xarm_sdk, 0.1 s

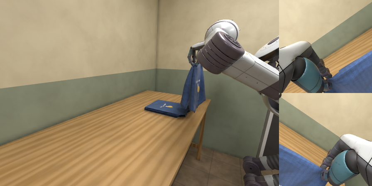R 594 -118 426, 24 1 -97, 97 3 24, 0, tips 21 48 153, 30 66 155, 6 63 153. L 595 95 423, 24 1 -97, -97 -2 -24, 0, tips 22 -38 154, 31 -58 153, 5 -60 154. Base. Camera 349 1118 454, 55 -80 -24, -82 -57 0
right.set_servo_cartesian([594.0, -118.5, 425.8, 165.8, 0.0, 91.6])
right.set_gripper_position(0)
right.move_thumb(21.1, 47.9, 152.7)
right.move_index(29.6, 66.1, 155.0)
right.move_middle(5.9, 63.2, 153.1)
left.set_servo_cartesian([594.7, 95.4, 423.3, -166.1, 0.5, -88.8])
left.set_gripper_position(1)
left.move_thumb(21.5, -38.1, 154.1)
left.move_index(31.3, -57.9, 153.3)
left.move_middle(5.5, -59.5, 153.8)
base.move(0.0, 0.0, 0.0)

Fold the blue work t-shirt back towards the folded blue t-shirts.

right.set_servo_cartesian([594.0, -118.5, 421.8, 165.8, 0.0, 91.6])
right.move_thumb(24.2, 69.6, 144.6)
right.move_index(28.7, 49.3, 147.4)
right.move_middle(6.6, 58.1, 150.3)
left.set_servo_cartesian([594.7, 95.4, 418.3, -166.0, 0.5, -88.8])
left.move_thumb(24.4, -67.4, 144.1)
left.move_index(28.2, -45.1, 147.5)
left.move_middle(6.3, -53.9, 150.4)
base.move(0.1, 0.0, 0.0)
